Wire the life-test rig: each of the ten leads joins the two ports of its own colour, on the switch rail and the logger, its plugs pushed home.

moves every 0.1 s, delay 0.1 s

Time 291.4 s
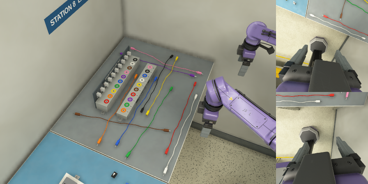C550 R627715470500600500525500597094e669646399 L568713386500600500525500597094e617661318

hold
B502500496
B509500486
B519500470
R499501502 L498501502 B528499455
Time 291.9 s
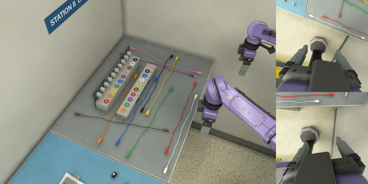C550 R629715472500600500527500596094e669646400 L567712388500600500527500596094e615661319

L497502504 B536498442
B542497432
R501501502 B547497426
L501500502 B549496422
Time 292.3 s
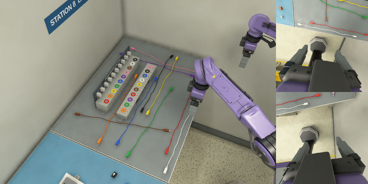C550 R636715486500600500543500590094e664646407 L561713415500600500543500590094e599661335

B550496421
B548496423
B545497431
B539498438
